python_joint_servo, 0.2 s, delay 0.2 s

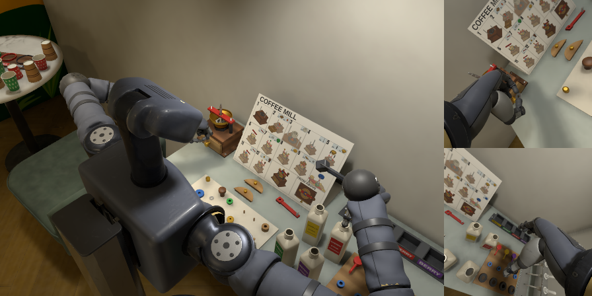R joints 105 85 -87 131 -104 77 -133, 440 -329 1140, 0 0 -100, 100 0 0, 96, tips 15 -12 123, 21 106 124, 4 106 125, -13 107 122, -28 104 102. L joints 96 78 -122 113 69 -29 18, 484 333 924, 1 -1 -100, -89 45 -2, 5, tips 18 -32 106, 18 -60 108, 6 -44 67, -10 -41 60, -22 -40 54. Torso joints 748. Base. Camera -221 -497 1939, 51 51 -70, 70 -71 -1
right.servo_j([1.834, 1.483, -1.518, 2.280, -1.812, 1.346, -2.317])
right.gripper.move(0.096)
right.move_thumb(0.015, -0.012, 0.123)
right.move_index(0.021, 0.106, 0.124)
right.move_middle(0.004, 0.106, 0.125)
right.move_ring(-0.013, 0.107, 0.122)
right.move_little(-0.028, 0.104, 0.102)
left.servo_j([1.683, 1.366, -2.130, 1.964, 1.208, -0.499, 0.312])
left.gripper.move(0.005)
left.move_thumb(0.018, -0.032, 0.106)
left.move_index(0.018, -0.060, 0.108)
left.move_middle(0.006, -0.044, 0.067)
left.move_ring(-0.010, -0.041, 0.060)
left.move_little(-0.022, -0.040, 0.054)
torso.move(0.748)
base.move(0.000, 0.000, 0.000)

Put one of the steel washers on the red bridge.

right.servo_j([1.834, 1.483, -1.518, 2.279, -1.813, 1.346, -2.318])
left.servo_j([1.742, 1.292, -2.035, 1.734, 1.373, -0.628, 0.321])
left.gripper.move(0.002)
left.move_thumb(0.017, -0.033, 0.105)
left.move_index(0.019, -0.057, 0.107)
left.move_middle(0.006, -0.044, 0.066)
left.move_ring(-0.010, -0.042, 0.060)
left.move_little(-0.021, -0.040, 0.054)
